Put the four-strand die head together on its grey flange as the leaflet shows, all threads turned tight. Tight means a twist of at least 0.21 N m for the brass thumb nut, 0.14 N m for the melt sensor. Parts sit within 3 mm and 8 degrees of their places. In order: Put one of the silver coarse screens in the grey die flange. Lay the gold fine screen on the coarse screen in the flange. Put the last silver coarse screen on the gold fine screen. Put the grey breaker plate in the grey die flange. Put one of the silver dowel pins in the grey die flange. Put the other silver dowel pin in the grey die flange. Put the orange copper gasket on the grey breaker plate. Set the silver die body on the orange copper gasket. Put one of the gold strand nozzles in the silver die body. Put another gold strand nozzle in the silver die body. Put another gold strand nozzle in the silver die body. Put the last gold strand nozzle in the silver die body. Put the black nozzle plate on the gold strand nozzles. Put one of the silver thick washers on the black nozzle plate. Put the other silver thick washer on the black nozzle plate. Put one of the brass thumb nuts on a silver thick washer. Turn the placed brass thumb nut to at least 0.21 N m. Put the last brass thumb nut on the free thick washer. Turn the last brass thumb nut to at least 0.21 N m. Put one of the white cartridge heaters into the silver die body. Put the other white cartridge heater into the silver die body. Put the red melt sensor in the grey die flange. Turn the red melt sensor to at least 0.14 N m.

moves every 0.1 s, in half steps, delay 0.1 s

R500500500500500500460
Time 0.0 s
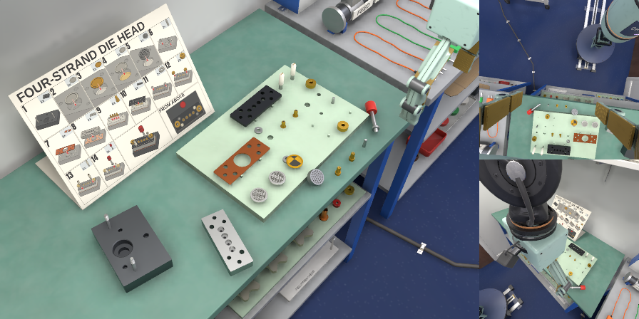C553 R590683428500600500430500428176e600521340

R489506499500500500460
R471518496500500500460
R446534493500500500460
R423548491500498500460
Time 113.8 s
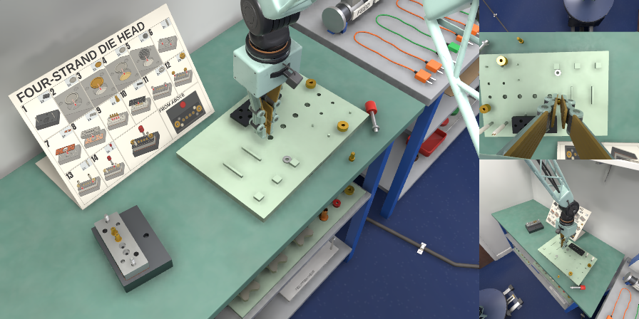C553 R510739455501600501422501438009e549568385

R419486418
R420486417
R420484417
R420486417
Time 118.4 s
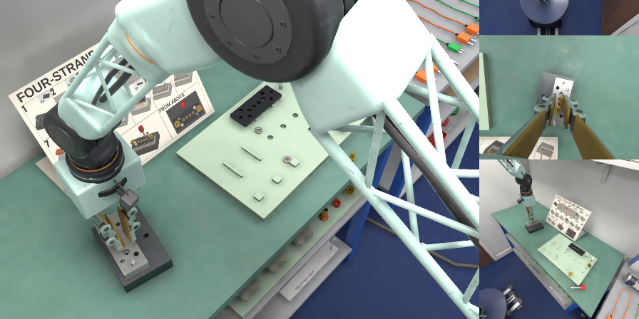C553 R440734382500600500421500438018e506562339

R580494541500500500504
R596504549
R600506551
R601506553
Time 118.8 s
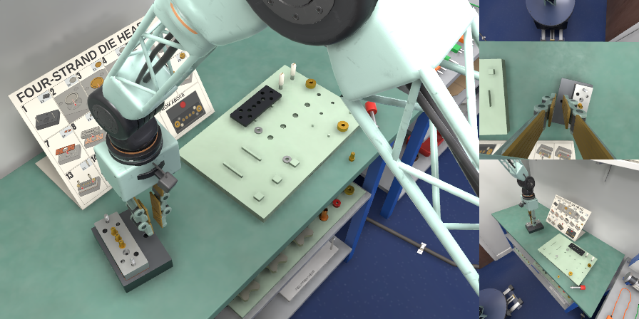C553 R457733391499600500421499438022e514557344

R603506554
R603506554
R604506552
R601506553
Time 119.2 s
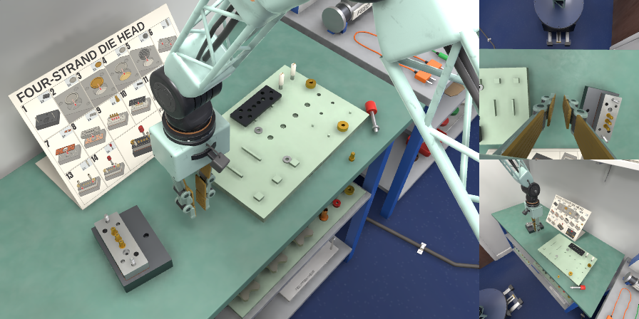C553 R478734402498600500421499438022e526554352

R601506553
R602506551
R602506551
R601506553
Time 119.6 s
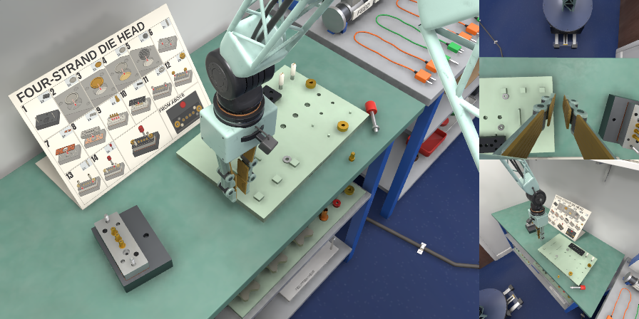C553 R499736413498600500421499438022e538552361

R601508553
R604508552
R602506551
R601506553
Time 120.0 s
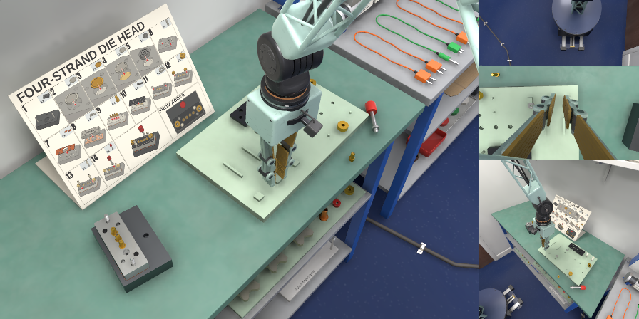C553 R520737423498600500421498438022e550552369

R601506553
R603508554
R603506554
R601506553
